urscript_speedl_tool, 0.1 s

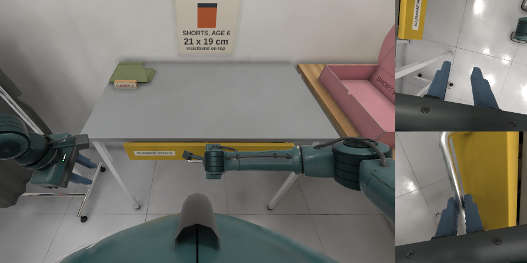R 52 608 397, 1 84 55, -1 -55 84, 12. L -284 441 251, 19 96 21, 0 22 -98, 32. Base. Head 0 48. Camera 1316, 0 74 67, 100 0 0

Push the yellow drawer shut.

speedl(in_tool([0.000, 0.015, 0.010, 0.00, 0.00, 0.00]), a=5) # right
rq_move(236) # right
speedl(in_tool([0.000, 0.000, 0.000, 0.00, 0.00, 0.00]), a=5) # left
rq_move(181) # left
set_base([0.000, 0.000, 0.00])
set_head([0.00, 0.00])
